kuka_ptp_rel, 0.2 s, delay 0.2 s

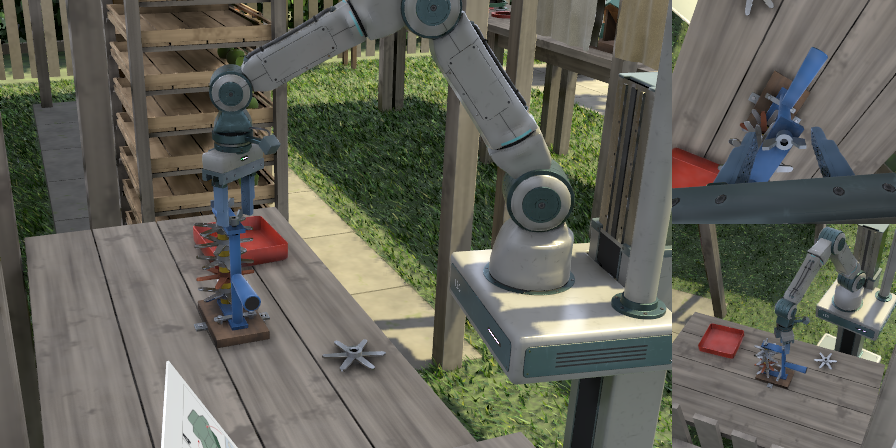R joints 16 27 10 91 -5 62 40, 588 -77 243, 0 0 -100, 69 72 0, 56. Torso joints 509. Camera 668 1321 791, -17 -91 -38, -98 18 1

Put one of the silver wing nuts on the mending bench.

; hold
